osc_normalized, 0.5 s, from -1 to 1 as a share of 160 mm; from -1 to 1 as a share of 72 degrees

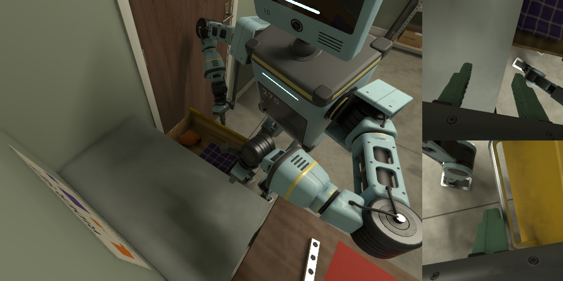R 165 -268 714, 9 42 -90, 91 33 25, 0. L 397 111 943, 6 -19 -98, -94 -34 0, 54. Base. Camera 676 335 1617, -34 -48 -81, -83 56 2

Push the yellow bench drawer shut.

[0.465, 0.200, -0.085, 0.051, -0.142, 0.000, 1.00, 0.000, 0.000, 0.000, 0.000, 0.000, 0.000, 0.02, 0.000, 0.000, 0.000]
